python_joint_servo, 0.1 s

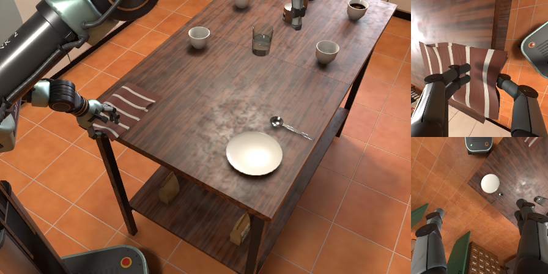R joints 110 -20 6 8 -115 -68, 622 -15 591, 0 0 -100, 0 100 0, 126, tips 0 -75 146, 12 74 147, -12 74 147. L joints -51 -2 121 -20 -48 53, 217 291 21, 39 25 -89, -64 -63 -45, 37, tips 0 31 146, 12 -24 146, -12 -24 147. Torso joints 941. Camera 357 -608 951, 13 64 -76, 98 -21 -1
right.servo_j([1.926, -0.356, 0.096, 0.133, -1.999, -1.180])
right.gripper.move(0.126)
right.move_thumb(0.000, -0.075, 0.146)
right.move_index(0.012, 0.074, 0.147)
right.move_middle(-0.012, 0.074, 0.147)
left.servo_j([-0.896, -0.027, 2.116, -0.350, -0.834, 0.918])
left.gripper.move(0.037)
left.move_thumb(0.000, 0.031, 0.146)
left.move_index(0.012, -0.024, 0.146)
left.move_middle(-0.012, -0.024, 0.147)
torso.move(0.941)

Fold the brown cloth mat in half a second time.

right.servo_j([1.925, -0.356, 0.098, 0.132, -2.000, -1.179])
left.servo_j([-0.899, -0.035, 2.111, -0.357, -0.825, 0.916])
left.gripper.move(0.028)
left.move_thumb(0.000, 0.025, 0.146)
left.move_index(0.012, -0.019, 0.146)
left.move_middle(-0.012, -0.019, 0.147)
